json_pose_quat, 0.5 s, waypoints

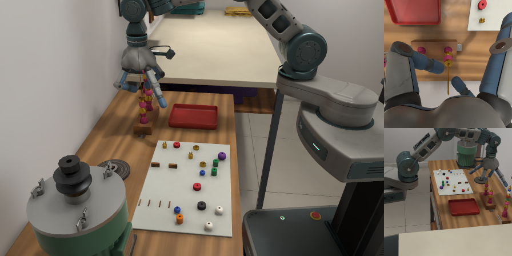R 650 -162 135, 0 0 -100, 82 57 0, 26, tips 0 -22 127, 122 0 140, 0 23 127, -121 0 140. Base. Camera 571 719 555, -8 -84 -53, -100 9 1
{"arm": {"position": [0.650, -0.162, 0.135], "rotation": [0.001, 0.463, 0.886, 0.002], "gripper": 0.026, "thumb": [0.000, -0.022, 0.127], "index": [0.122, 0.000, 0.140], "middle": [0.000, 0.023, 0.127], "ring": [-0.121, 0.000, 0.140]}, "base": [0.000, 0.000, 0.000]}

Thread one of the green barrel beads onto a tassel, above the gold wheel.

{"arm": {"position": [0.621, -0.134, 0.189], "rotation": [-0.001, 0.529, 0.849, -0.002], "thumb": [0.000, -0.023, 0.127], "index": [0.124, 0.000, 0.138], "ring": [-0.124, 0.000, 0.139]}, "base": [0.000, 0.000, -0.001]}
